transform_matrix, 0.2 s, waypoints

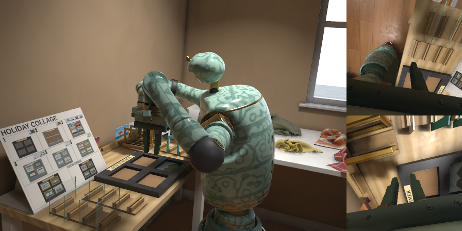R 466 -171 123, 1 0 -100, -96 29 -1, 26. L 325 371 236, 1 0 -100, 96 -29 0, 26. Base. Camera 152 1371 605, 11 -96 -24, -99 -12 6
right matrix: -0.293 -0.956 0.009 0.466 -0.956 0.293 -0.002 -0.171 -0.001 -0.010 -1.000 0.123; gripper: 0.026
left matrix: 0.287 0.958 0.006 0.325 0.958 -0.287 0.004 0.371 0.005 0.005 -1.000 0.236; gripper: 0.026
base: 0.000 0.000 0.000

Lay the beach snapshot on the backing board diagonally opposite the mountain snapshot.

right matrix: -0.294 -0.956 0.016 0.503 -0.956 0.294 -0.009 -0.209 0.003 -0.018 -1.000 0.139
left matrix: 0.287 0.958 0.006 0.325 0.958 -0.287 0.005 0.371 0.006 0.004 -1.000 0.236
